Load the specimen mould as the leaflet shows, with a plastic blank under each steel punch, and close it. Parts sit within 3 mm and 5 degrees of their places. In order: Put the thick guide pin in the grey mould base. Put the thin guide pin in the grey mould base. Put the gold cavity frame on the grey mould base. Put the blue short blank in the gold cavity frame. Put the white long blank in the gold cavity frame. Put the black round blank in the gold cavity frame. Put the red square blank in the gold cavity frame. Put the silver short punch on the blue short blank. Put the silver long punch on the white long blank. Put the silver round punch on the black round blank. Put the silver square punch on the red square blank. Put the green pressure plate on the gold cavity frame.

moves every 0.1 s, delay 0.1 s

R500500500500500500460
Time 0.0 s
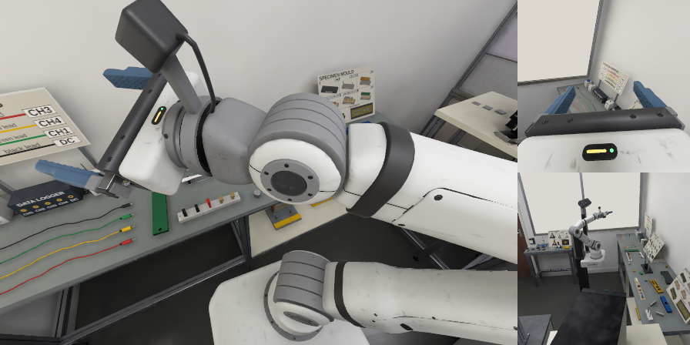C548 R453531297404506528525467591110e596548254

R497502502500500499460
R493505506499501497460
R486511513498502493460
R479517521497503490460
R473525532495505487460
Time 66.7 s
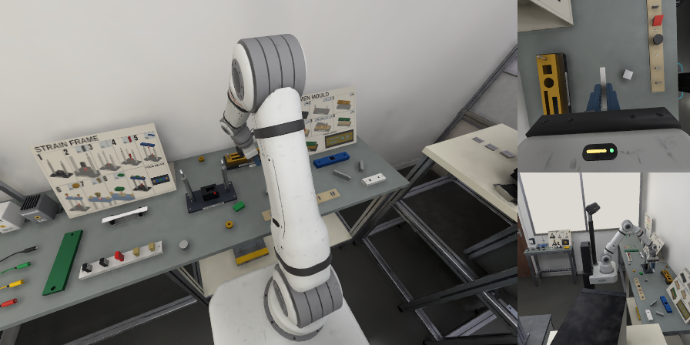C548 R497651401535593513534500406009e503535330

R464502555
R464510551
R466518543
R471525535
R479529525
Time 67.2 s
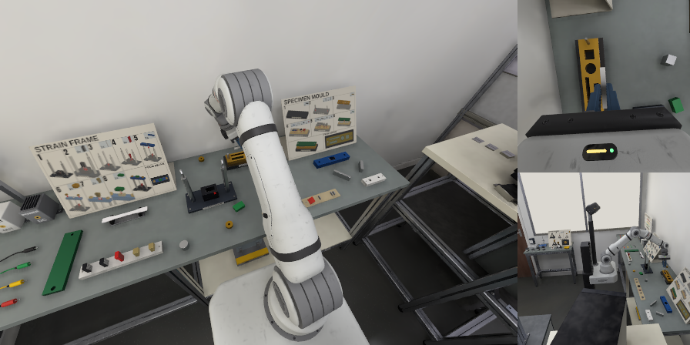C548 R479653428535593511533499406009e492554347

R486531516
R493528509
R498522504
R501516501
R502510500
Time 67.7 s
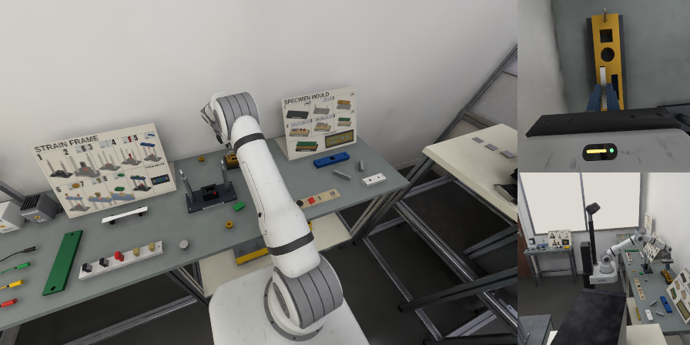C548 R472667436535593512533499406009e487569355

R501506500
hold
hold
hold
hold
hold
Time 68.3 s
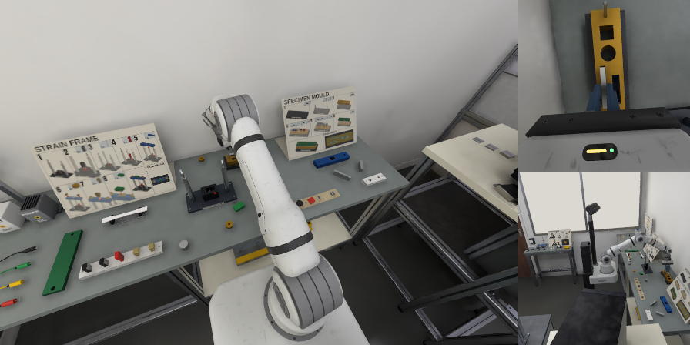C548 R472670436535593512533500406009e487570356

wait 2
R502503500
R504506500
R503506500
R501503500
R500502500
R501502500
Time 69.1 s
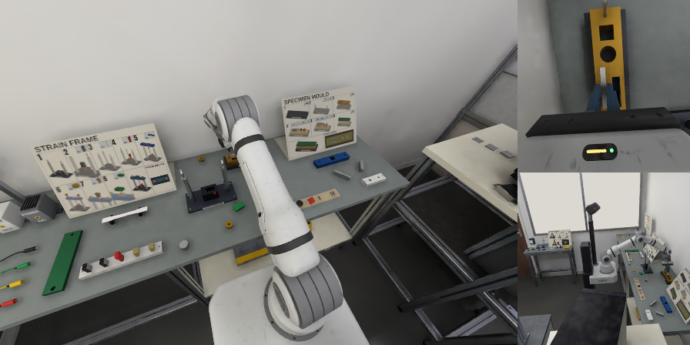C548 R473672436535593512533500406009e487571357

hold
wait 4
R500500500500500500540
R500500500500500500540
R500500500500500500540
R500500500500500500539
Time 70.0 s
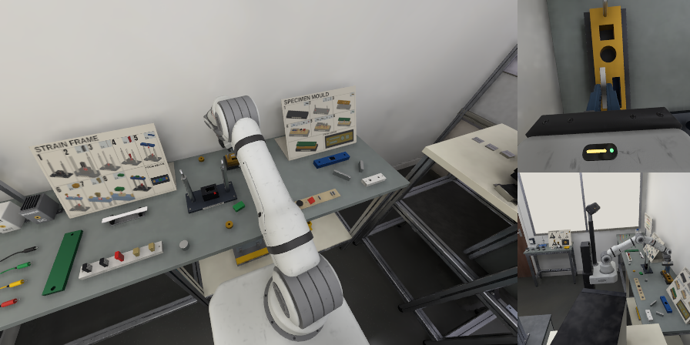C548 R473673437535593512534500406012e487572357

hold
hold
hold
hold
R500498499
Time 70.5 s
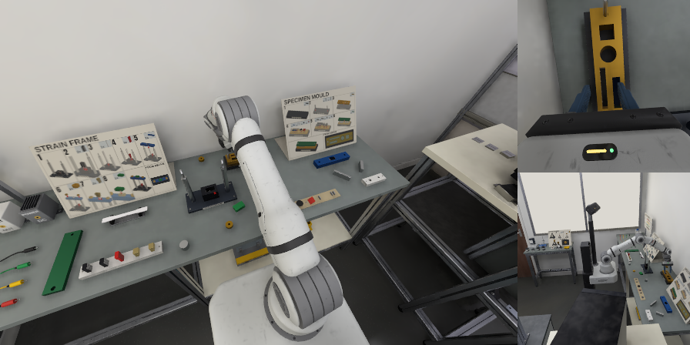C548 R473673437535593512534500406051e487572357

R500496499
R501490499
R502483498
R506477494
R513476487
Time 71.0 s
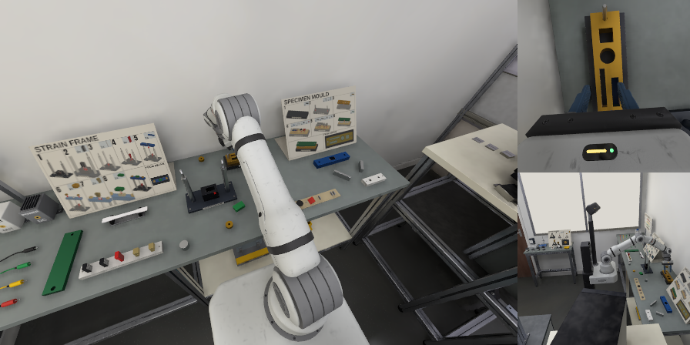C548 R474669436535593512534500406051e487569356

R522478479
R531483471
R538488463
R543494457500499500500
R546498454
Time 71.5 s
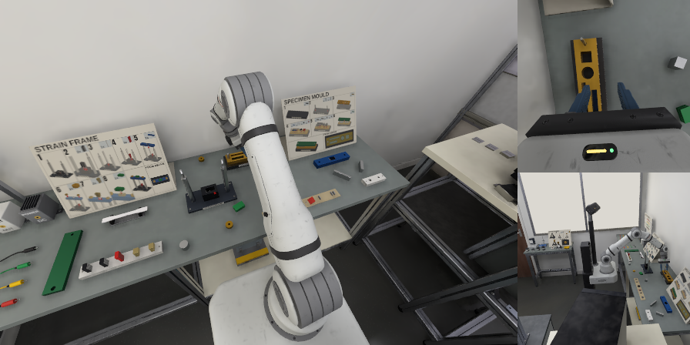C548 R486660424535593513534500406051e495552347

R547500454500500499500
R548499454
R547499454
R547499454
R547499454
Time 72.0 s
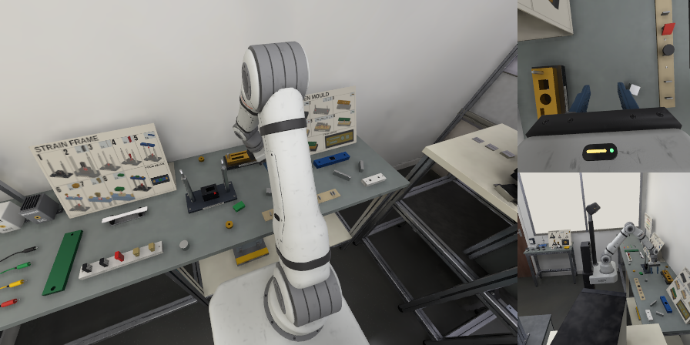C548 R511659401535593514534501406051e508536333

R546500454
R546500454
R543503458499499499500
R537507464
R528511472
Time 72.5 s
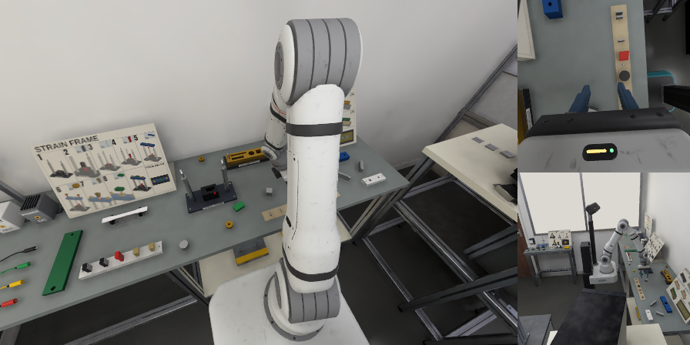C548 R535660378535593514535501406051e520527321

R520512480
R512511488
R506510495
R502507499
hold
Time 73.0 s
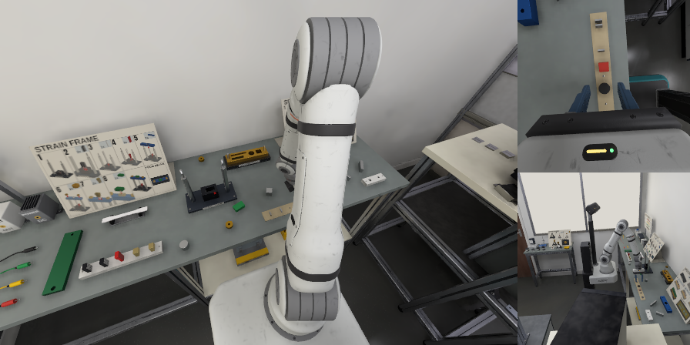C548 R545666369536593513535500406051e524527322

hold
hold
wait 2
R500502500
R500506500
R500511500
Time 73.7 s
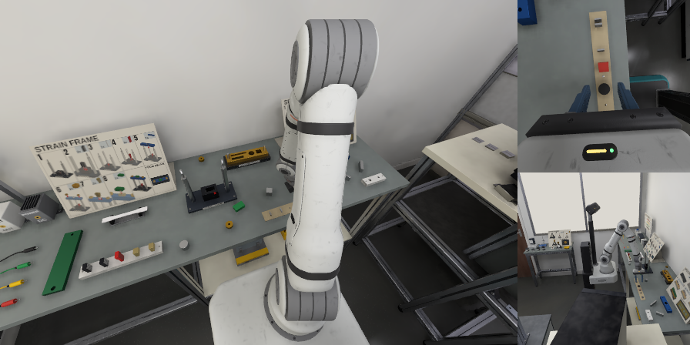C548 R545667369536592513535500406051e524528323

R500515500501500500500
R499519500
R499520501
R500517501
R500513500
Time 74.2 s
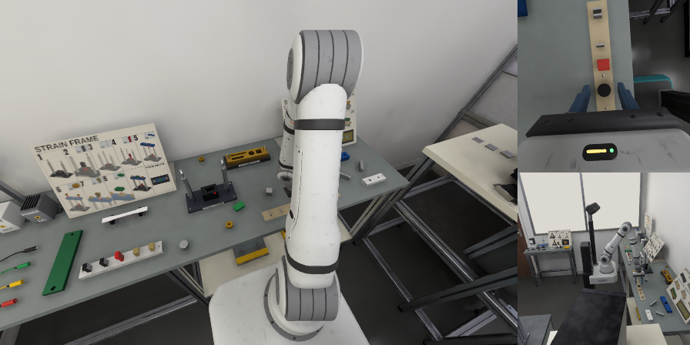C548 R545675369536592514535500406051e524533331

R500509500
R500505500
hold
hold
hold
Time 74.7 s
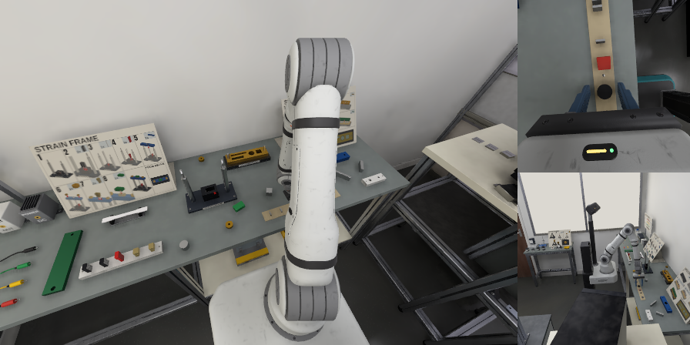C548 R545679369536592514535500406051e524536336

R500500500
hold
hold
R500501500
hold
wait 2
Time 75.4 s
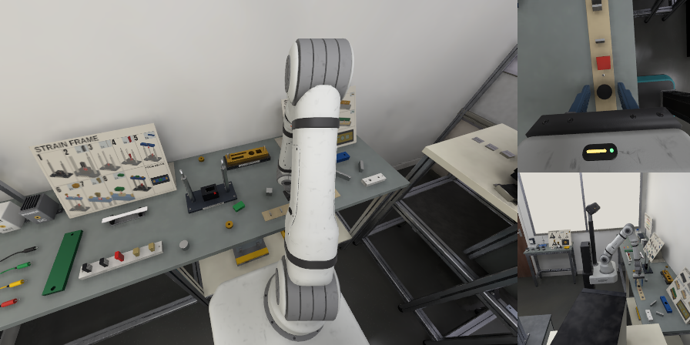C548 R545680369536592514535500406051e524536336

hold
R500500500500500500496
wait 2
R500500500500500500496
hold
R500500500500500500496
hold
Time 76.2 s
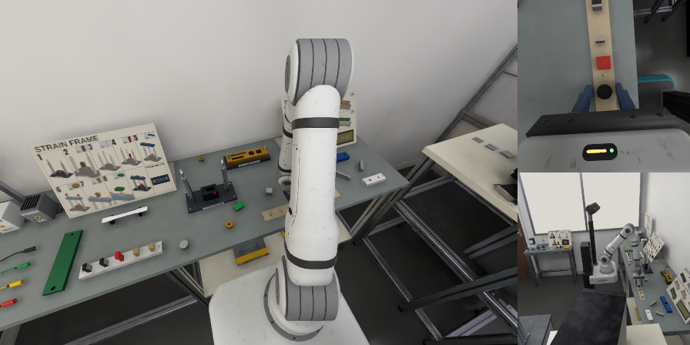C548 R545680369536592514535500406043e524536336

R500499500500500500496
hold
R500500500500500500496
hold
R500500500500500500496
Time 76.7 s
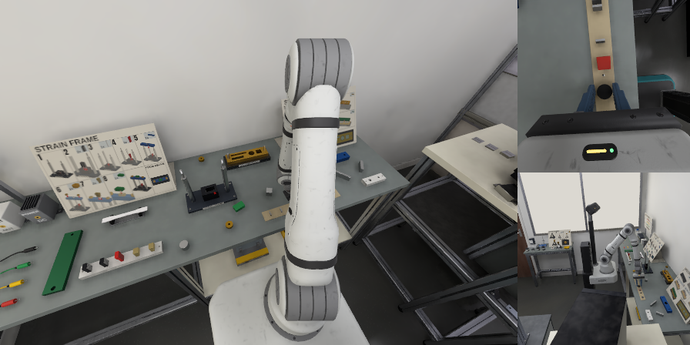C548 R545680369536592514535500406031e524536336

hold
R500500499500500500496
hold
R500500500500500500496
R500498500
R500496500
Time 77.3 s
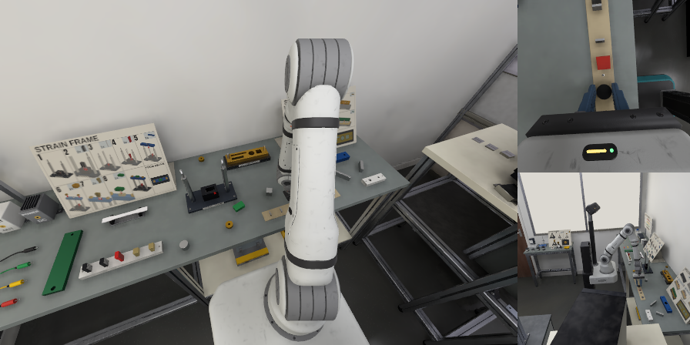C548 R545680369536592514535500406029e524536336

R500491500
R500484500
R498476502
R495472507500498500500
R489472515500496500500
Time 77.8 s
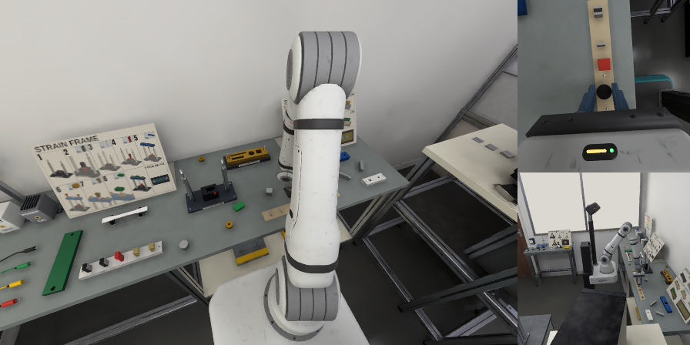C548 R544673369536592514535500406029e524532330

R482475524500494500500
R474481534500491500500
R467489543500489500500
R463495549500487500500
R461497551500486500500
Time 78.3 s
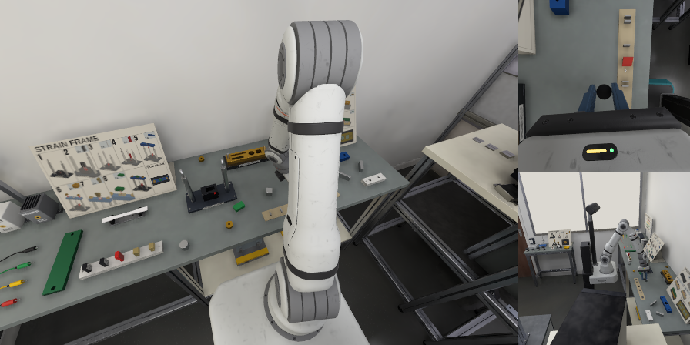C548 R533662383534592518547500412029e519529325

R460497552500486501500
R459497552500486501500
R459498552500486501500
R460498551501487500500
R461498551501487500500
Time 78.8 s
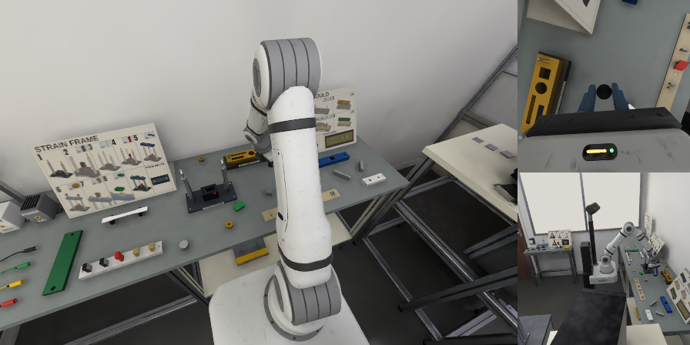C548 R512660410528593525567500426029e510537335

R461498550501487500500
R465501545500488501500
R471505538501490501500
R480511529501492500500
R488516520501495500500
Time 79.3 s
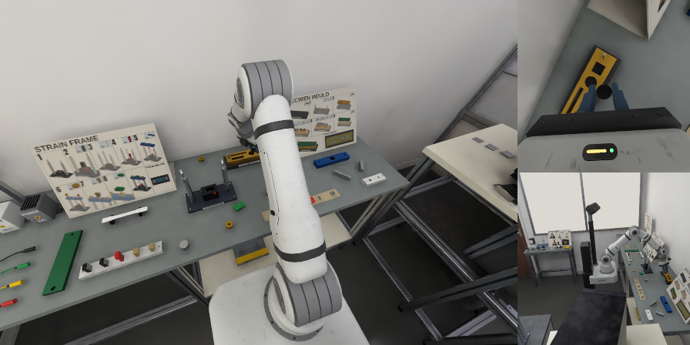C548 R493661433522593531581500442029e502549346

R494518512500497500500
R499517505
R501514502
R501510500
R501505500
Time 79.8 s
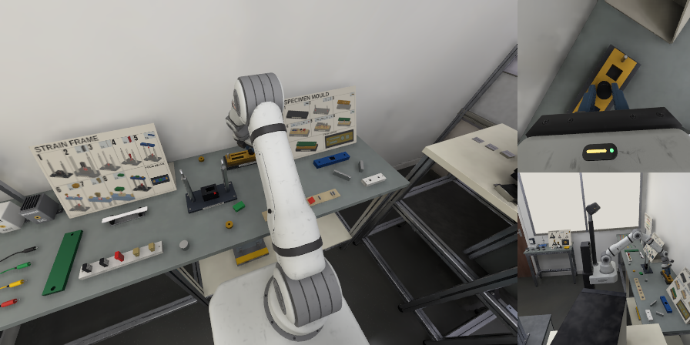C548 R489669439521592532584500446029e500556352

hold
hold
hold
R500500500
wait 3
R501502502501500501500
R501505504502500502500
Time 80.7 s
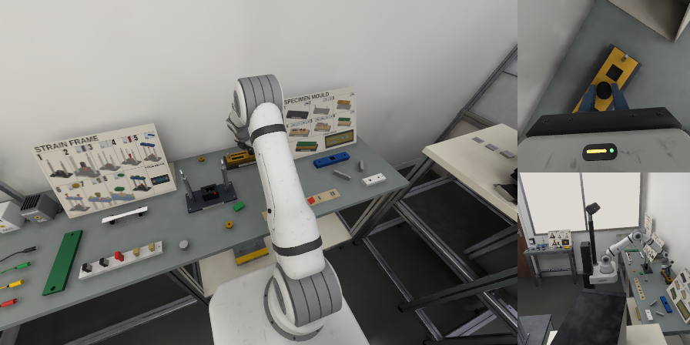C548 R490670439521592532584500446029e500557353

R502505503
R501503501
R500502500
R500502500
R500502500
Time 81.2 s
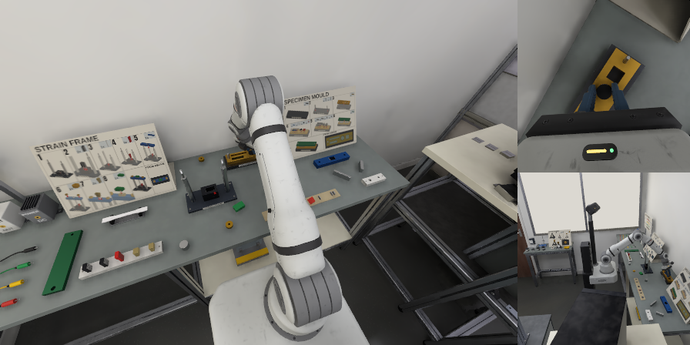C548 R490672441519592534584502446029e500558354

hold
hold
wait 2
R500498500
R500496500
hold
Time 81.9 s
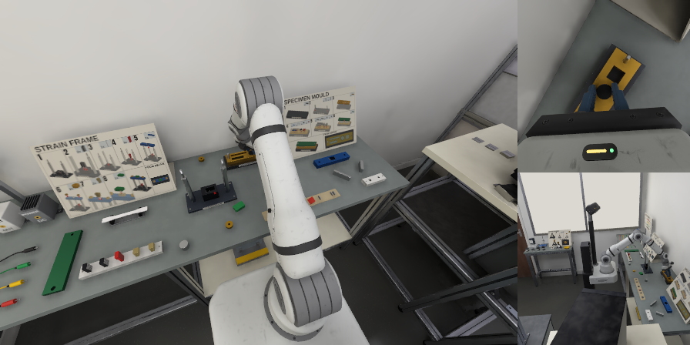C548 R490672441519592534584502446029e500558354

hold
hold
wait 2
R500500499499500499500
R500502499498500498500
R500502499
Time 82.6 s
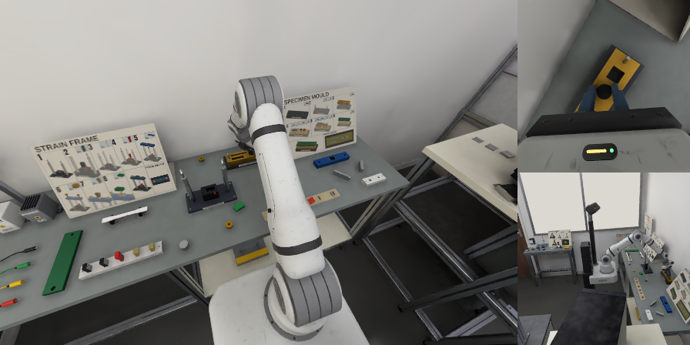C548 R490672440520592533584501446029e500558353

R501502499
R501501500
hold
hold
hold
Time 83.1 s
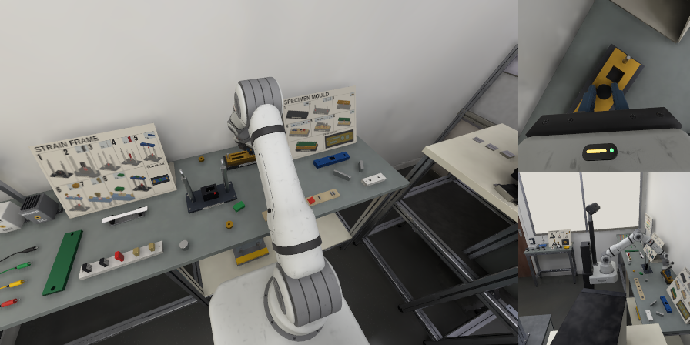C548 R490673440521592532584500446029e500559354

hold
R500500499499500500517
hold
R500500500500500500500
hold
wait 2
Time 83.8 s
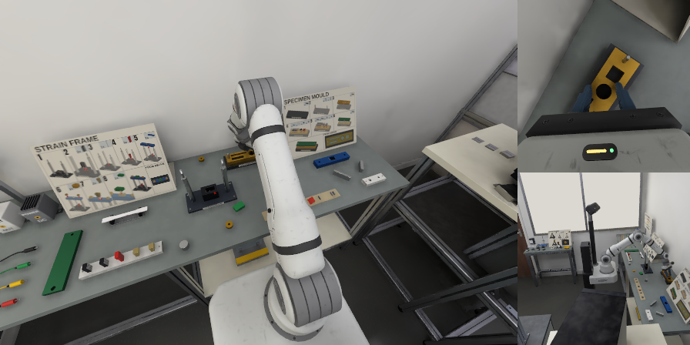C548 R490673440521593532584500446046e500559354

R500498500
R500496500
R501490499
R502483498
R506478494501502499500
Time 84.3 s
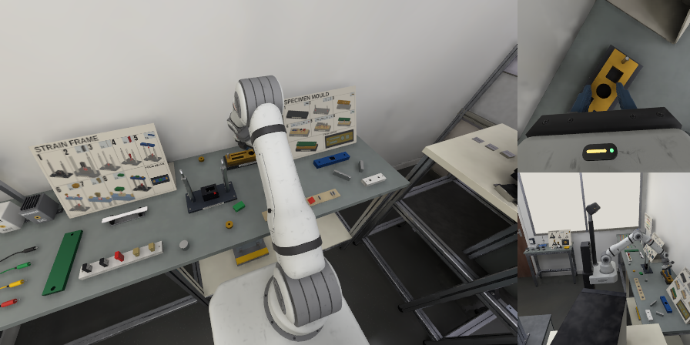C548 R490670440521593532584500446046e500558353

R512476488503504498500
R521478479504506497500
R530481471505508496500
R538487463507510494500
R543493457508511492500
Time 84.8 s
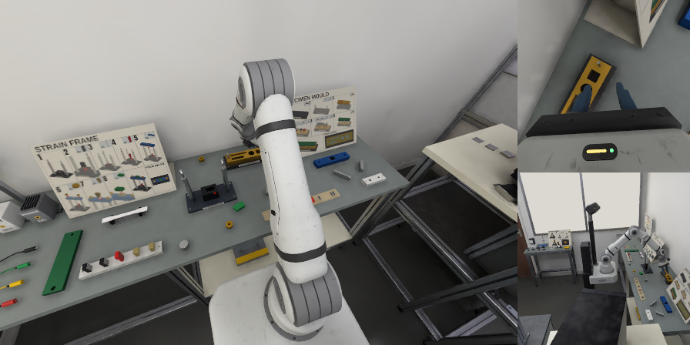C548 R501659430528589535578500438046e504547345

R545497454507512491500
R546498453507513491500
R547499452507513491500
R547498452507513491500
R547498452506513490500
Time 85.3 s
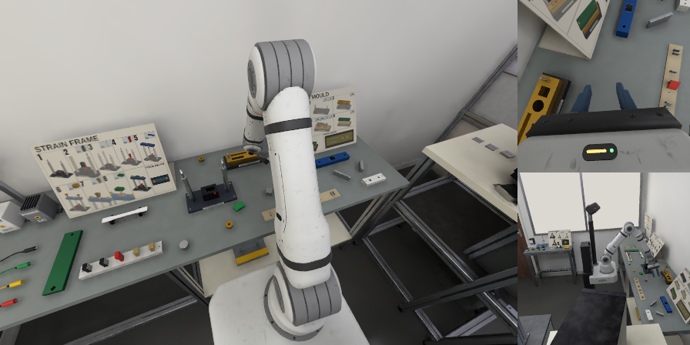C548 R525658407549578539563499422046e509536334

R547498452506513489500
R546498452505513489500
R545500454505512490500
R540504459504511491500
R533510466503509492500
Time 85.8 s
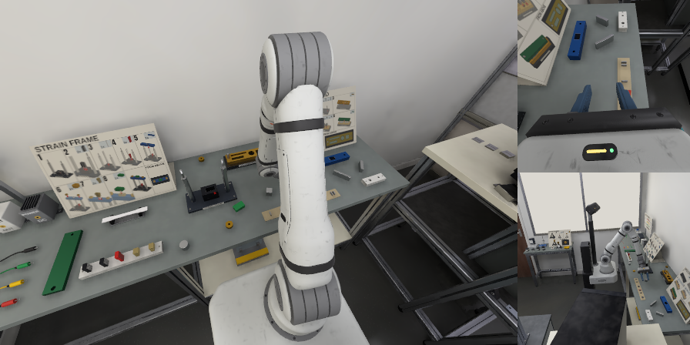C548 R548658383568565533545499411046e514533331

R523514475501507494500
R514516484501505496500
R507515492
R503512496500501499500
R501508499
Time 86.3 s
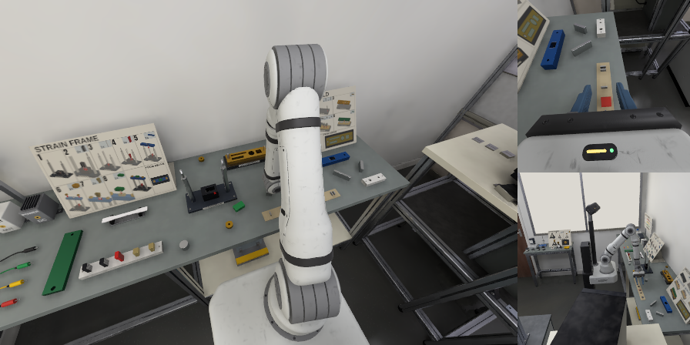C548 R557665373576559528536498407046e515539339

hold
hold
hold
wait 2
R500502500
R500506499
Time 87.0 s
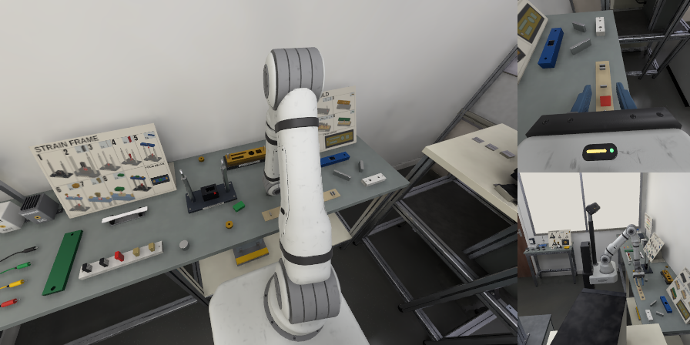C548 R557667373576559528536498407046e515541341

R500511499501500499500
R499515499502500499500
R499519500502500499500
R499520499502500499500
R499518499
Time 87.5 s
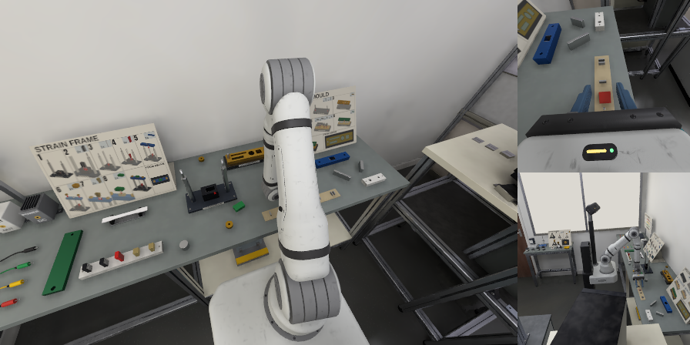C548 R557674373577557529536500407046e514547347

R499514499
R500509500
R500505500
hold
R500501500
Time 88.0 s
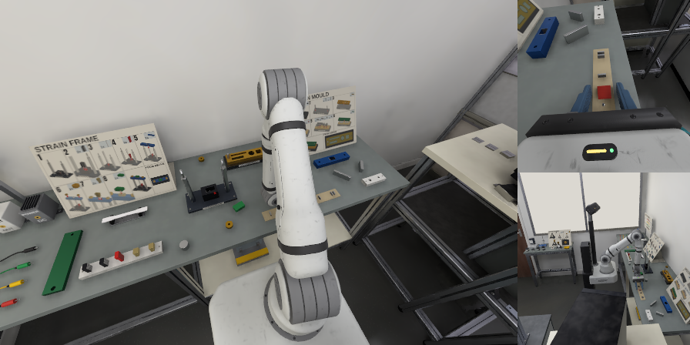C548 R557679373577556530536500407046e512554353

hold
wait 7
R500501500500500500496
hold
R500500500
hold
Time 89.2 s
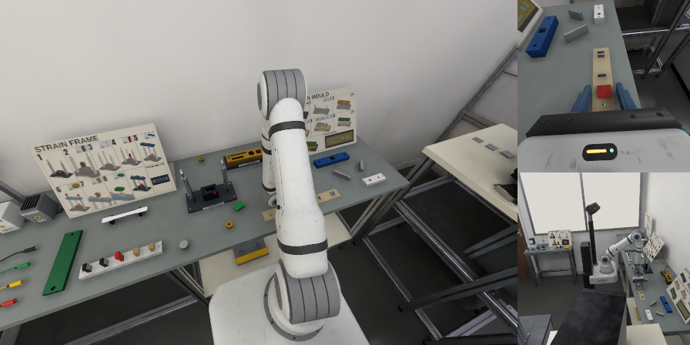C548 R557680373577556530536500407042e512554353

R500499499500500500496
hold
R500500500500500500496
hold
R500500500500500500496
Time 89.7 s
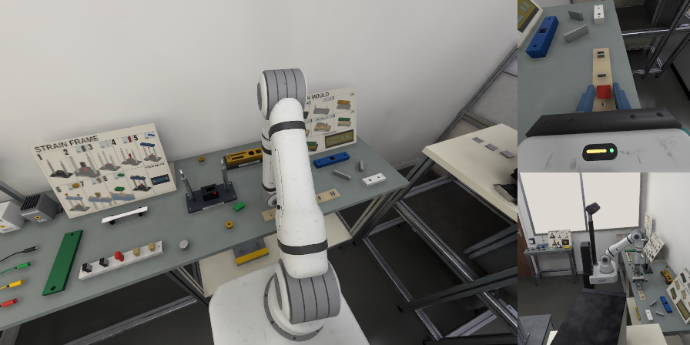C548 R557680373577556530536500407034e512554353

hold
R500500500500500500496
hold
R500500500500500500496
hold
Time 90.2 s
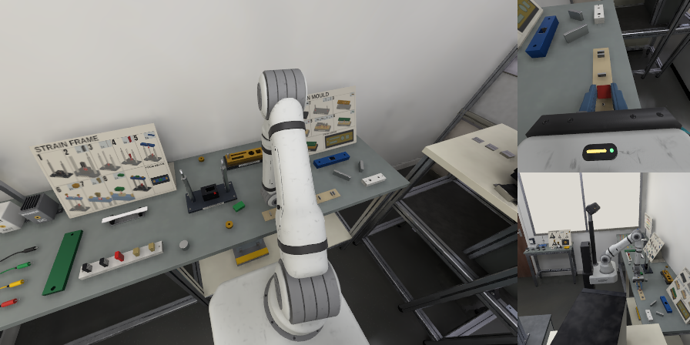C548 R557680373577556530536500407026e512554353

R500500500500500500496
hold
R500498500
R500496500
R500490499
R500483499
R498475502
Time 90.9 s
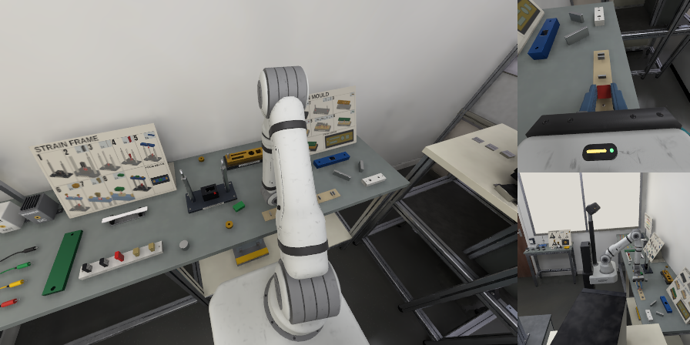C548 R557677372577556530536500407025e512552352

R495470507500500501500
R489470514499501503500
R482474523498501505500
R474481533497501507500
R466489542496500509500
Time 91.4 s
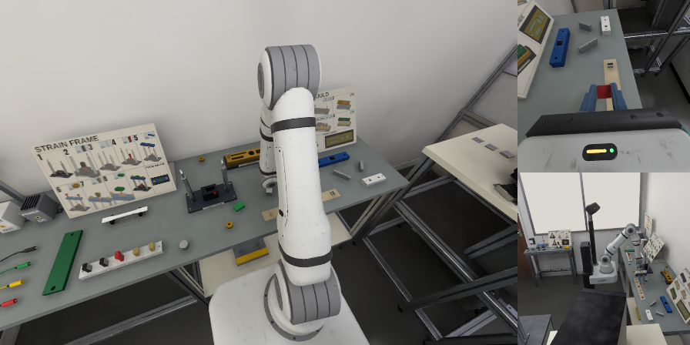C548 R551663380574561528535500406025e513539339

R461495548496500511500
R459497550496501512500
R458498551496501512500
R457498552496500512500
R457499552496500512500
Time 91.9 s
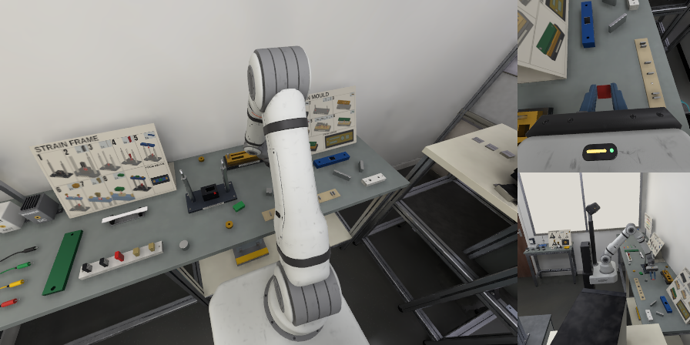C548 R530660404561576522534500406025e509540339

R457498552497500512500
R458499551497501512500
R459499549497501512500
R463502545497500511500
R469506539497500509500
